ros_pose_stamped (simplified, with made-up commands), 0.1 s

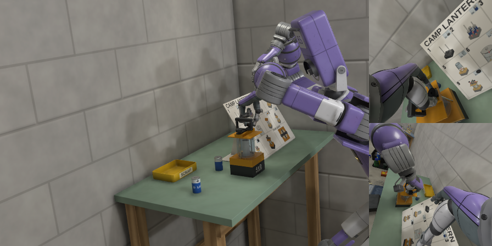R 302 -300 351, 0 0 -100, 94 34 0, 96, tips 15 -12 123, 21 106 124, 4 106 125, -13 107 122. L 415 -155 199, 7 15 -99, -88 47 1, 10, tips 15 -29 124, 16 -64 125, 6 -44 69, -10 -40 61. Base. Camera 592 1596 643, 5 -97 -23, -99 -3 -11
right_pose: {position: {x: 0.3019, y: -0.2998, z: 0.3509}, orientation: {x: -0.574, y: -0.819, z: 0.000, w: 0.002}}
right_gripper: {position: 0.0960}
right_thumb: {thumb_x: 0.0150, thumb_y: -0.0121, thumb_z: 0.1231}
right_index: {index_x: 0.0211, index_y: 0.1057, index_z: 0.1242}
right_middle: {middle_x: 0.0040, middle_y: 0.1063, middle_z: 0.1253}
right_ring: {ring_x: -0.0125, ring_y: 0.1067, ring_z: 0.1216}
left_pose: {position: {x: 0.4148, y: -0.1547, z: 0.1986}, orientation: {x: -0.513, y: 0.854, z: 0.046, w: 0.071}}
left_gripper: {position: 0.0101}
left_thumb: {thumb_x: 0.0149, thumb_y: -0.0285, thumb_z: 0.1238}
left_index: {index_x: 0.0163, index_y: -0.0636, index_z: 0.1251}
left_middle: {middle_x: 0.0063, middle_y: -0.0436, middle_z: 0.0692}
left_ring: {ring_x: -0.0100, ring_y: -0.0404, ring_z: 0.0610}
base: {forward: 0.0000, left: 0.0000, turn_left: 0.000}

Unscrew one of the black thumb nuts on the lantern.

right_pose: {position: {x: 0.3020, y: -0.2999, z: 0.3509}, orientation: {x: -0.573, y: -0.819, z: -0.001, w: 0.002}}
right_thumb: {thumb_x: 0.0149, thumb_y: -0.0120, thumb_z: 0.1231}
left_pose: {position: {x: 0.4151, y: -0.1547, z: 0.2002}, orientation: {x: -0.677, y: 0.731, z: 0.059, w: 0.064}}
left_gripper: {position: 0.0000}
left_thumb: {thumb_x: 0.0167, thumb_y: -0.0413, thumb_z: 0.1207}
left_index: {index_x: 0.0176, index_y: -0.0513, index_z: 0.1218}
left_middle: {middle_x: 0.0063, middle_y: -0.0436, middle_z: 0.0663}
left_ring: {ring_x: -0.0100, ring_y: -0.0404, ring_z: 0.0585}
base: {forward: -0.0001, left: 0.0000, turn_left: 0.000}
